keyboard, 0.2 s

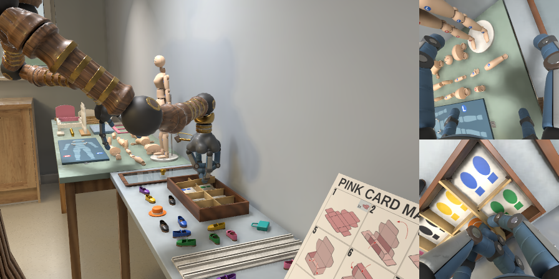R -22 448 1409, -1 100 0, 92 1 39, 0, tips 0 34 114, 9 0 177, 0 -8 139, -9 0 177. L -385 319 1734, 38 78 49, 70 10 -70, 195, tips 0 110 179, 110 0 179, 0 -110 179, -110 0 179. Base. Camera 500, 0 21 98, 100 0 0

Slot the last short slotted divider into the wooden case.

R> a1 f1 w2
